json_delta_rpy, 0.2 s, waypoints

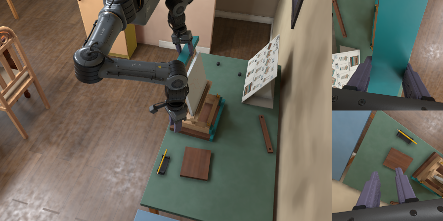R 329 -501 505, 0 0 -100, -67 74 0, 30. L 254 6 480, 26 -2 -97, -96 7 -26, 54. Base. Camera 520 -1227 1464, -20 63 -75, 96 27 -2

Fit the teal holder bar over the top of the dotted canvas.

{"right": {"position": {"x": 0.0, "y": -0.2, "z": 0.1}}, "left": {"position": {"x": 7.8, "y": -1.4, "z": -29.0}, "rotation": {"roll": -0.8, "pitch": 0.0, "yaw": -0.2}, "grip": 0.47}, "base": {"forward": 0.1, "left": 0.1, "turn_left": 0.0}}
